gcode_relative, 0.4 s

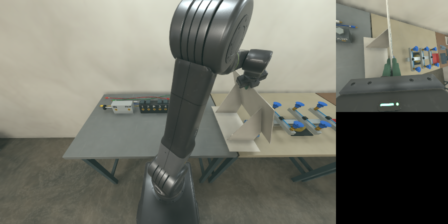R 452 -442 369, 45 -45 -78, 0 -87 50, 3. Base. Head 0 45. Camera -88 -2 707, 71 0 -70, 0 -100 0

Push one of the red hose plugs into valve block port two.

G91 G1 X0.4 Y-0.4 Z-37.5 A0.0 B-0.4 C0.1 S39.9
